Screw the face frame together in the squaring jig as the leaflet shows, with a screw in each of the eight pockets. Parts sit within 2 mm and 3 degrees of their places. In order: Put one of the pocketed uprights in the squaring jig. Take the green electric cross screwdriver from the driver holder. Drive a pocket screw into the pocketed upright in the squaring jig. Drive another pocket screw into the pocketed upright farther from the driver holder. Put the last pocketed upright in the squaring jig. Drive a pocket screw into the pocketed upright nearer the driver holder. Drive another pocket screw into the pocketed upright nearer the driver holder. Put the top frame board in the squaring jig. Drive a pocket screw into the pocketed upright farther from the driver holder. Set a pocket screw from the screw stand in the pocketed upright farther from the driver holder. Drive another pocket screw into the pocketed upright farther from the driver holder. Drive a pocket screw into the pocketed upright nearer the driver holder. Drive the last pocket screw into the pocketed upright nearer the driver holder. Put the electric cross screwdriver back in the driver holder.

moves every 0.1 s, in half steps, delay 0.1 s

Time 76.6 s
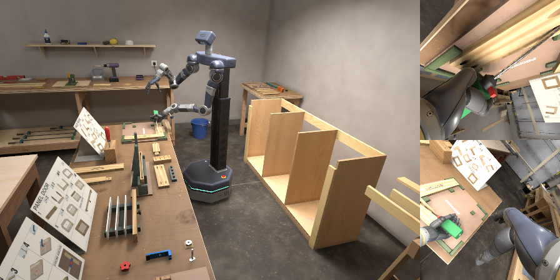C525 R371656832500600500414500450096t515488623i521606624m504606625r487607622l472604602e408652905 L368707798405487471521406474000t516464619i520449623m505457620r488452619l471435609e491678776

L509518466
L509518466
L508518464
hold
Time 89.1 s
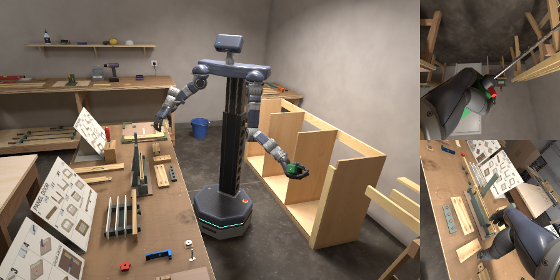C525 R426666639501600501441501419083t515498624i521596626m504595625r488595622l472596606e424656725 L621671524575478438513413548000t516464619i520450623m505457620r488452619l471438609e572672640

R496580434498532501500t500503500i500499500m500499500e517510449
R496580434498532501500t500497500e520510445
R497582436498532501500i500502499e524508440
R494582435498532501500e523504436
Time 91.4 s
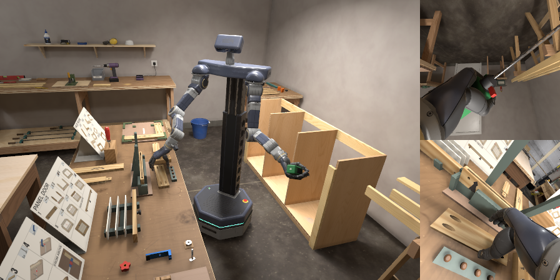C525 R424714599500600500404500470079t515500625i521594625m504594625r488594622l473595607e441655686 L621671524575478438514413548000t516464619i520449623m505457620r488452619l470437609e572672640

R499530503
R501542502
R501546502
R499540503
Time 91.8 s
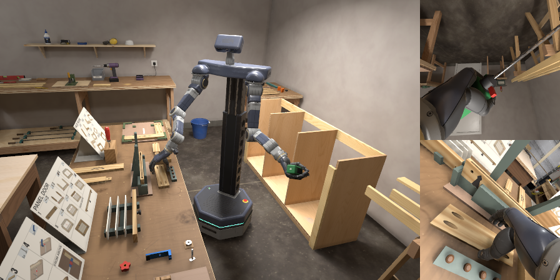C525 R424722598500600500405500470079t515500625i521594625m504594625r488594622l473595607e442656685 L621671524575478438514413548000t516464619i520450623m505457620r488452619l470437609e572672640

R499530503
R499520503
R499510503
R499504503
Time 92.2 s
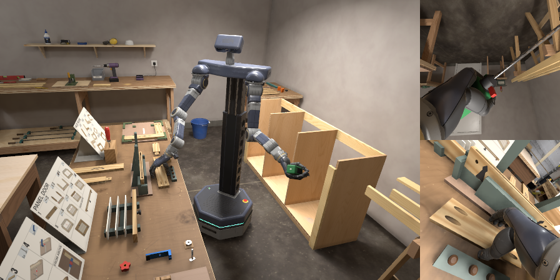C525 R424728598500600500404500470079t515500625i521594625m504594625r488594622l473595607e445657684 L621671523575478438514413548000t516464619i520449623m505457620r488452619l470437609e572672640

hold
hold
Rt500502500i500495500m500496500r500496500l500490503
R500498504499500498500t500510500i500487500m500488500r500488500l500488503
Ri500487500m500488500r500488500
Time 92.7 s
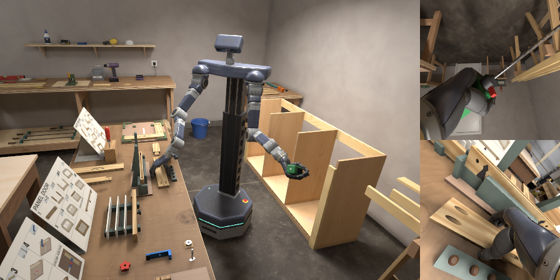C525 R424729598500600500404500470077t515501625i521593625m504593625r488593622l473593608e445657683 L621671524575478438514413548000t516464619i520449623m505457620r488452619l470437609e572672640

R499498503t500509500i500495500m500495500r500495500l500495500
Rt500498500m500499500r500495500l500497500
Rt501515499i500492499m500496499r500498500l500497500
Rt502532495i500482498m500491498r500496500
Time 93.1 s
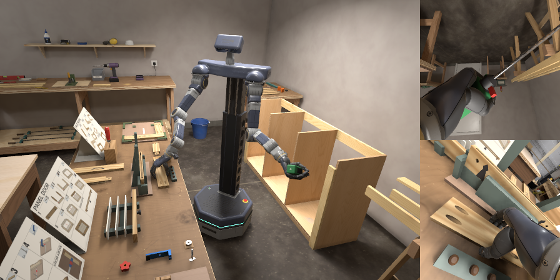C525 R424729598500600500404500470062t515506625i521583625m504583625r487582622l473581610e445657684 L621671524575478438514413548000t516464619i520449623m505457620r488452619l470437609e572672640

Rt503545489i499477496m500488498r500495499
Ri499477496r500494499
Rt502544488i499473495m500485497l500496500
Rt502542489i500474495
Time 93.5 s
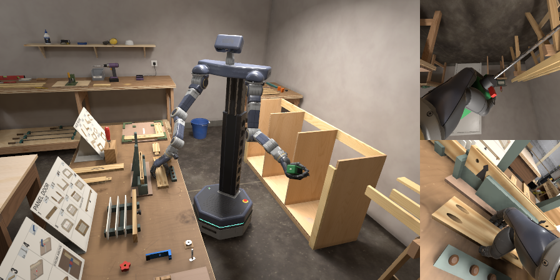C525 R424729598500600500405500470058t516510625i521582625m504582625r487582622l472580610e445657684 L621671523575478438514413548000t516464619i520449623m505457620r488452619l470437609e572672640

Rt501537492i500477497m501487498
Rt500531494i500481497m501489498r501495500l500499500
R499496503t499524497i500485499m501492499r501497500
R499488503t498518498i500488499m500494499 Ll502501500
R499476503t498516498i500489499r500498500l500501500
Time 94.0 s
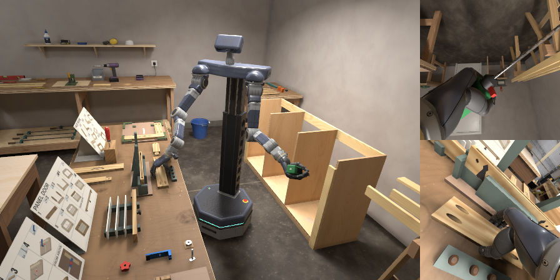C525 R424728598500600500405500470058t516508625i521582625m504582625r488582622l473577609e445657684 L621671523575478438513413548000t516464619i520449623m505457620r488452619l470437609e572672640

R499458503
R500442504t500526496i500485498m501492498r500497500e481488503
R499430506t501536493i500480497m501489498r500495499
R498426504t502538493i499479497
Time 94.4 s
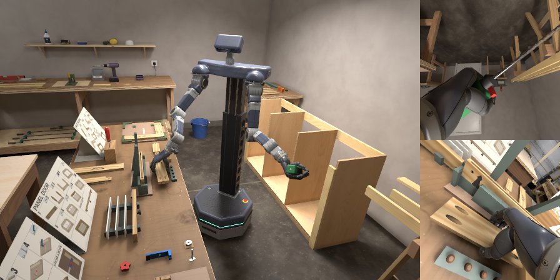C525 R424718598500600500404500470059t515508624i521581625m504582625r487582622l473578609e442656685 L621671523575478438513413548000t516464619i520450623m505457620r488452619l471437609e572672640

R499426503t502537493l500499500
R499426503t501536493i499481497
R499426503t501534494m500490498
R499428503t501532494i500482497e482476490
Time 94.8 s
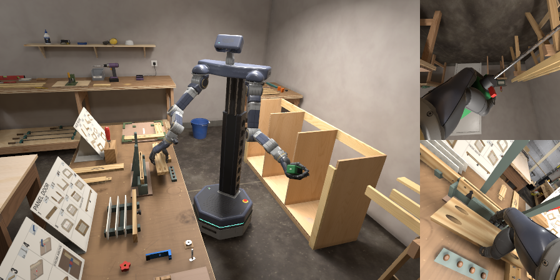C525 R424703598500600500405500470058t515508624i521581625m504582625r487582621l473578609e439653686 L621671523575478438513413548000t516464619i520450623m505457620r488452619l471437609e572672640

R499430503t501530495i500483497m500491498r501496500
R500436504t501529496i500484498
R499452506t501528496i500485498m500492499
R498470504t501527496r500497500
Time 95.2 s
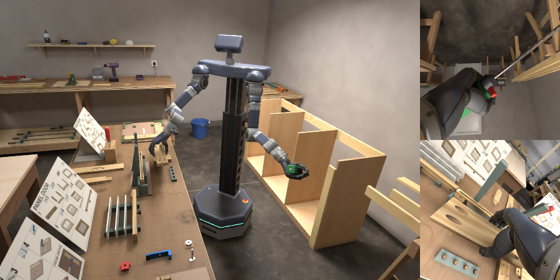C525 R424688598500600500405500470058t515508624i521581625m504581625r488582622l473578609e435649684 L621671523575478438513413548000t516464619i520449623m505457620r488452619l471437609e572672640

R499486503l499500500
hold
Rl500499500 Lt501474489
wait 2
B497496500
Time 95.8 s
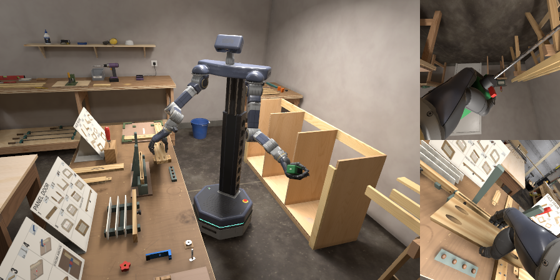C525 R424686598500600500405500470058t515508624i521581625m504582625r487582622l472577609e435648684 L621671523575478438513413548000t516464619i520449623m505457620r488452619l471437609e572672640

B490490500
B483484500
B477477499
B471471499
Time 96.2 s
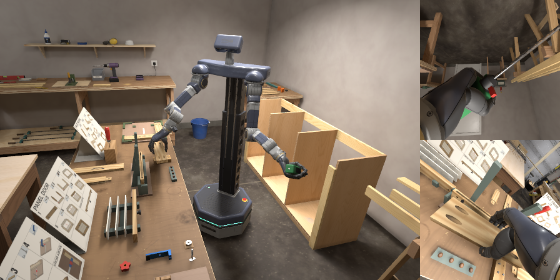C525 R423686603500600500405500470058t515508624i521581625m504582625r487582622l472577609e433648689 L619672528575478438513413547000t516464619i520449623m505457620r488452619l471437609e570672646

B466466500
B461461500
B458457499
B455455499
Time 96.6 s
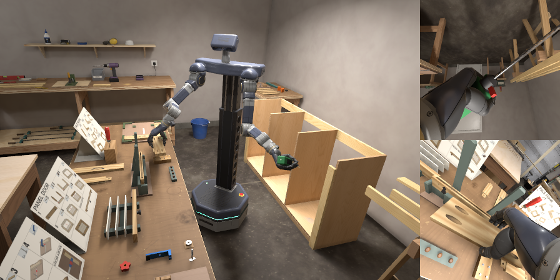C525 R417686624500600500404500470058t515508624i521581625m504582625r487582622l472577609e427648709 L613672548575478438514413548000t516464619i520449623m505457620r488452619l471437609e564672665

B453453499
B452452499
B452452499
B453453499
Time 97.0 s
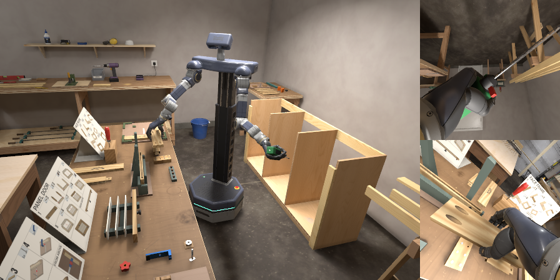C525 R408686652500600500404500471058t515508624i521581625m504582625r487582622l472577609e419648737 L605671576575478438514413548000t516464619i520449623m505457620r488452619l471437609e556672693

B456455499
B459458499
B462462499
B467467500
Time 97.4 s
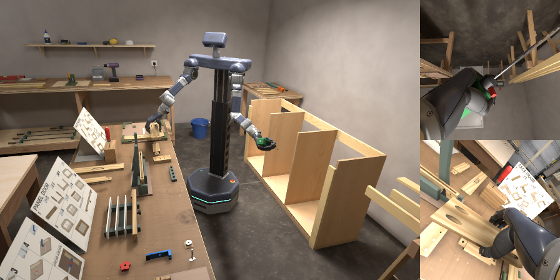C525 R400686680501600500404500471058t515508624i521581625m504582625r487582622l472577609e412648764 L596671603575477438514413548000t516464619i520449623m505457620r488452619l471437609e548672720

B473473500
B479479500
B485485499
B492492500
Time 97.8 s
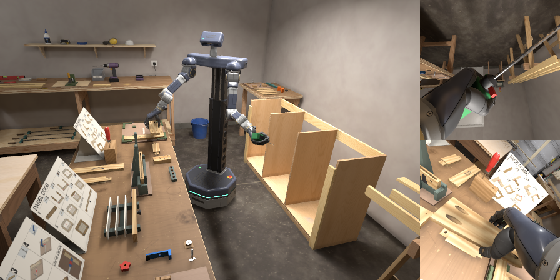C525 R395686697501600500404500471058t515508624i521581625m504582625r487582622l472577609e407648781 L591671620575477437514413548000t516464619i520449623m505457620r488452619l471437609e543672736

hold
hold
Rt502527496i499485498
hold
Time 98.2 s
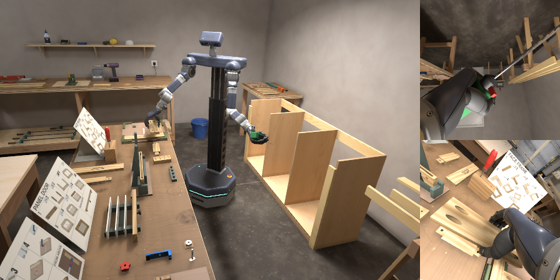C525 R394686699501600500404501471058t515508624i521581625m504582625r487582622l472577609e406648784 L590671622575478437514413548000t516464619i520449623m505457620r488452619l471437609e543672739

hold
Ll500501500
Rt501528496
hold
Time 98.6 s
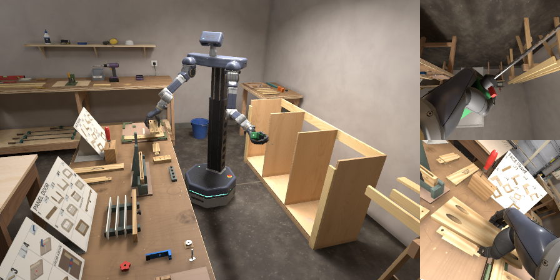C525 R395686699500600500404500471058t516508624i521581625m504582625r487582622l472577609e406648784 L591671623575478437514413548000t516464619i520449623m505457620r488452619l471437609e543672739

hold
hold
R490500514
R478506526
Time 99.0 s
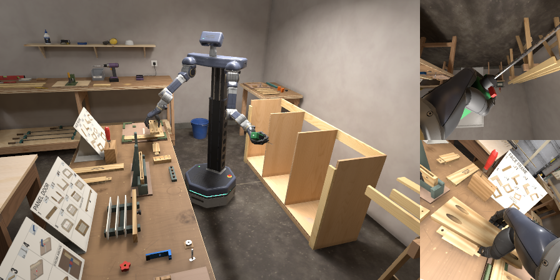C525 R395686699500600500404500471058t516508624i521581625m504582625r487582622l472577609e406648784 L591672622575478437514413548000t516464619i520449623m505457620r488452619l470437609e543672739

R461514543
R446520557
R437524565 Ll502502500
R435526569500502500500e482522566
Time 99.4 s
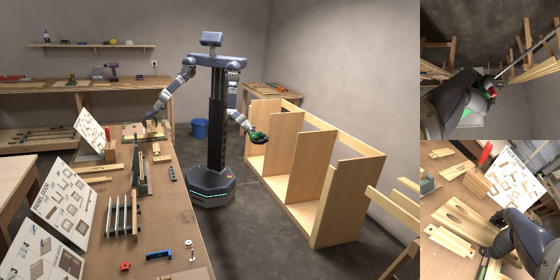C525 R387689707500600500404500471058t516508624i521581625m504582625r487582622l472577609e403652793 L591671622575478437514413548000t516464619i520449623m505457620r488452619l470437609e543672739

R433526570e484518564
R433526570t500529496i500484498r501496499e491518565
R435526569e496518561
R435526569e498516558
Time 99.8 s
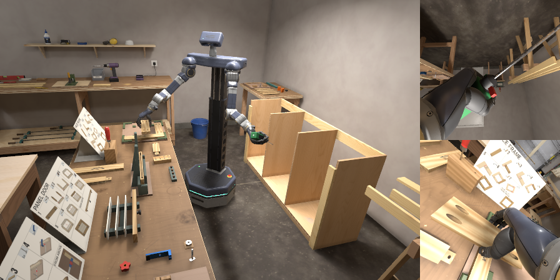C525 R372695722501600500404501472058t516508624i521581625m504582625r488582622l472577609e400657808 L591671622575478437514413548000t516464619i520449623m505457620r488452619l470437609e543672739

R433526570500502500500e502514556
R433526570e504512552
R433524570t500531495m501491498e504508547
R435526569e504506545
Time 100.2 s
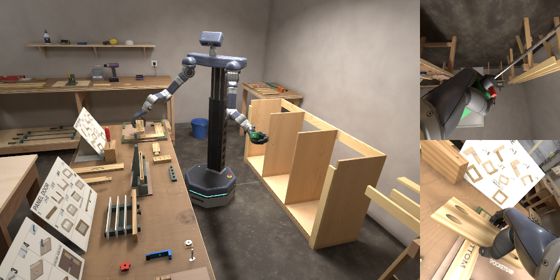C525 R357702736501600500404501473058t515508624i521581625m504582625r488582622l472577609e401661821 L591671622575478437514413548000t516464619i520449623m505457620r488452619l470437609e543672739

R435526569e504504540
R435526569501502502500e504502536
R435524569t500530496e500500531
R434524568e498496527
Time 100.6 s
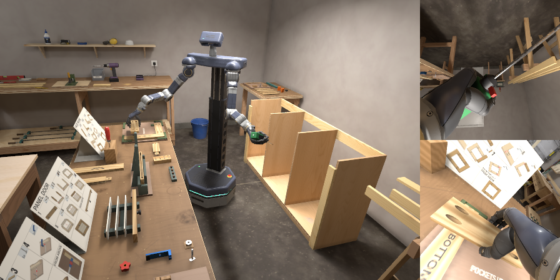C525 R342708751500600500404501473058t515508624i521581625m504582625r488582621l472577609e402662830 L591671622575478437514413548000t516464619i520449623m505457620r488452619l470437609e543672739

R436524567e498494523
R444522561e496492519
R458514546498502501500t501532495i499483497
R473506529t501534494i499482497m500490498
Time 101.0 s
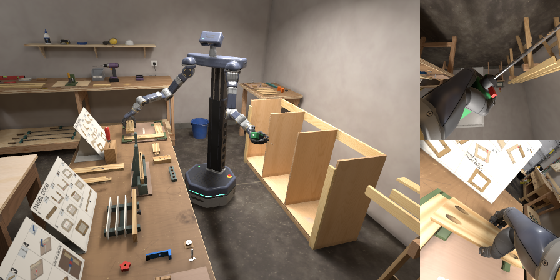C525 R329714765500600501404501473058t515508625i521581625m504581625r488582621l472577609e401661836 L591671622575478437514413548000t516464619i520449623m505457620r488452619l470437609e543672739

R490502514
hold
hold
hold
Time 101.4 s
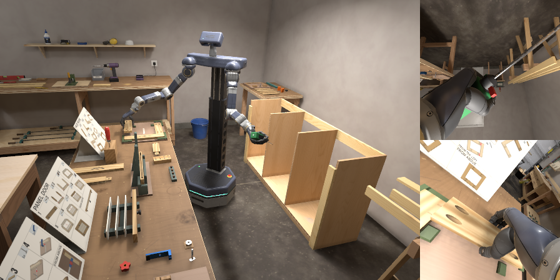C525 R325715768500600500403500474058t515508625i521581625m504581625r488582621l472577609e401661837 L591671622575478437514413548000t516464619i520449623m505457620r488452619l470437609e543672739

hold
R504498502t501533494r500496500
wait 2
Rt501532495
Rt501531495i500483497m500491498
Rt501530496i500484498
R500502500
R500506500500498500500t500529496r500497499
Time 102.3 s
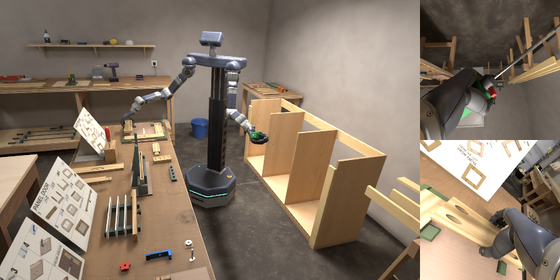C525 R325715768500600500403500474058t515508625i521581625m504581625r488582622l472577609e401661837 L591671623575478437514413548000t516464619i520449623m505457620r488452619l470437609e543672739

R499514498t501530495
R499522498502498499500t501533494i500483497r500496499
R500522500i500482497
R500518500m501490498
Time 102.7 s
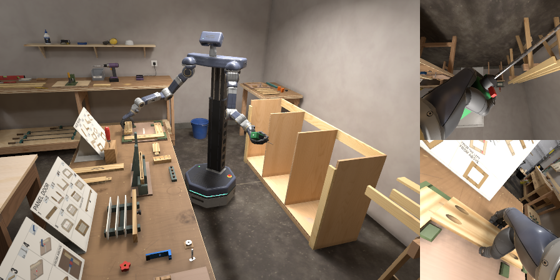C525 R325719768501600501404501473058t515508625i521581625m504581625r488582621l472577609e401661835 L591671623575478437514413548000t516464619i520449623m505457620r488452619l470437609e543672739

R503518501
R502516499
R501514502
R501510502t501532495i499483497m500491498
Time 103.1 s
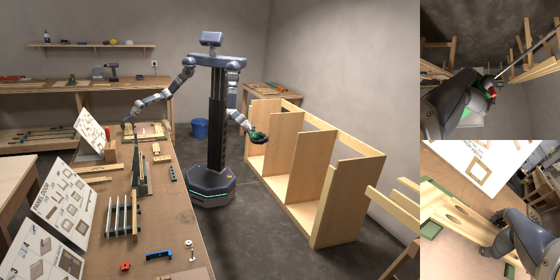C525 R325723767501600501404501473058t515508625i521581625m505581625r488582621l472577609e401661834 L591671623575478437514413548000t516464619i520449623m505457620r488452619l470437609e543672739

R502506499
R502502499t501530495r500497500
R502498499t501529496i500484498
R503498498
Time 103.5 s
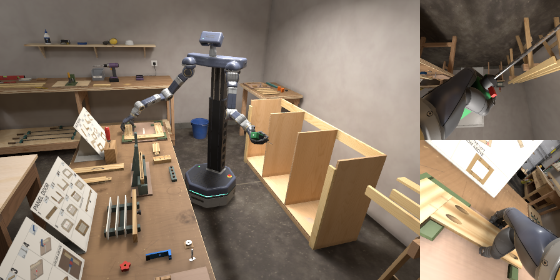C525 R325725767501600501404501473058t515508625i521581625m504581625r488582621l472577609e401662833 L591671623575478437514413548000t516464619i520449623m505457620r488452619l470437609e543672739

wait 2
Rt500523498i499488499m500493499r500497500
Rt500508500i500496500m500498500r500499500
Rt500499500i500501500m500501500r500501500l500501500
Rt500498500i500502500m500502500r500502500l500503500
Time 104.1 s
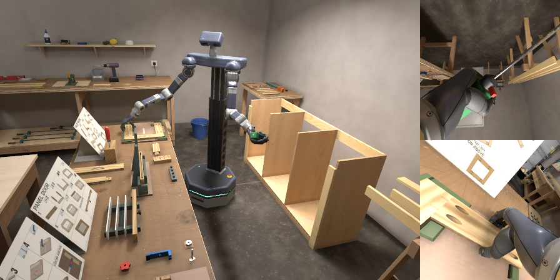C525 R325725767500600501404501473060t515507625i521582625m504582626r487582622l472577609e401662833 L590671623575478437514413548000t516464619i520449623m505457620r488452619l470437609e543672739

Rt500497500i500503500m500503500r500504500l500504500
Rt501496500i500504500m500504500r500505500l500505500
Rt500494500i500508500m500508500r500508500l500512499
Rt500496500i500507500
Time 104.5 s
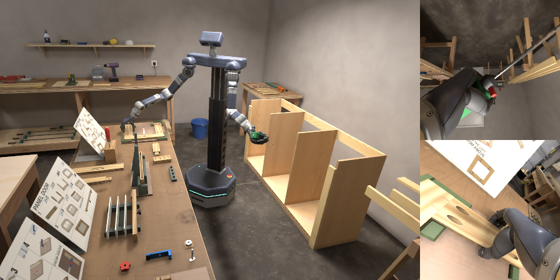C525 R325725766501600501404501473068t515503625i521586625m504587626r487587622l472583610e401662833 L591671622575478437514413548000t516464619i520449623m505457620r488452619l470437609e543672739

Rt500499500r500504500
Rl500503499
hold
R499492503l500502499
R499484503
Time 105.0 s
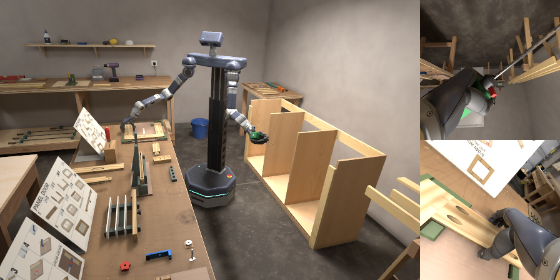C525 R325725766501600501404501473076t515501625i521592625m504592626r487593622l472593608e401662833 L591671623575478437514413548000t516464619i520449623m505457620r488452619l470437609e543672739

R501468502
R502456503e490488511
R500452504
R500456504
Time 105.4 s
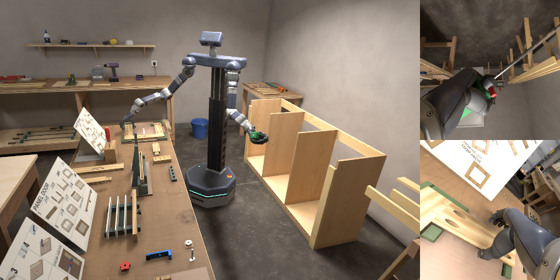C525 R325718767500600501404500473076t515501625i521592625m504592626r487593622l473591608e401661835 L591671622575478437514413548000t516464619i520449623m505457620r488452619l470437609e543672739

R501466502
R501478502
R501490502
hold
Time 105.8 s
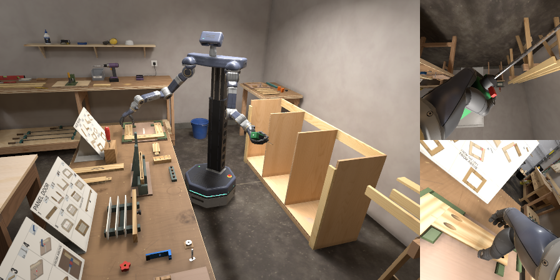C525 R325712767500600501404501473076t515501625i521592625m504592626r487593622l473591608e400659836 L591671623575478437514413548000t516464619i520449623m505457620r488452619l470437609e543672739

R501498502
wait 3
R496488500498500501500
R492472498498500504500
R482450495495500508500
